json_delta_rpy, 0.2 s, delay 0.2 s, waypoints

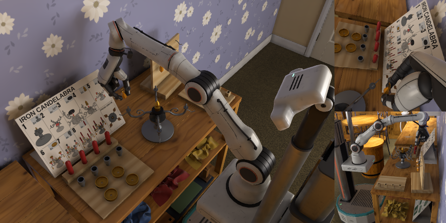R 693 79 213, -30 -26 -92, 39 84 -37, 6, tips 22 47 176, 22 83 178, 9 64 89, -14 61 79, -31 59 72. Base. Camera -103 727 1154, 44 -53 -72, -76 -65 1

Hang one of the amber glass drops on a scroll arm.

{"arm": {"position": {"x": 15.4, "y": 56.0, "z": -54.9}, "rotation": {"roll": -0.7, "pitch": -1.3, "yaw": 27.9}, "grip": 0.00, "thumb": {"thumb_x": 1.3, "thumb_y": 9.0, "thumb_z": -2.1}, "index": {"index_x": 1.3, "index_y": -9.7, "index_z": -3.2}, "middle": {"middle_x": -0.1, "middle_y": 0.0, "middle_z": -0.2}, "ring": {"ring_x": -0.4, "ring_y": 0.1, "ring_z": -0.1}, "little": {"little_x": 0.6, "little_y": -0.1, "little_z": 0.0}}, "base": {"forward": -0.2, "left": -0.3, "turn_left": 0.0}}
